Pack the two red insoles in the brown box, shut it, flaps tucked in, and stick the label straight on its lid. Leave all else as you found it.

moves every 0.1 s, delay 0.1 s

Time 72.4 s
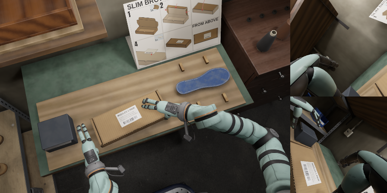C567 R508706321462591518418458538080t513489603i518585605m503590605e607714295 L448711298468571563532571437080t512511603i518411604m503411606e447736196

hold
hold
hold
hold
hold
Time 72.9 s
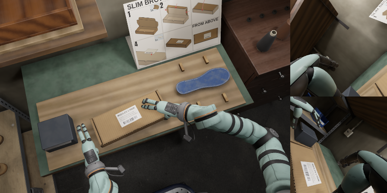C567 R508706321462591518418458538080t513489603i518585605m503590605e607714295 L448711298468571563532571437080t512511603i518411604m503411606e447736196

hold
hold
hold
hold
hold
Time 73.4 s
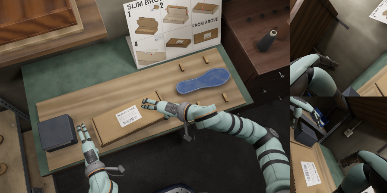C567 R508706321462591518418458538080t513489603i518585605m503590605e607714295 L448711298468571563532571437080t512511603i518411604m503411606e447736196

done
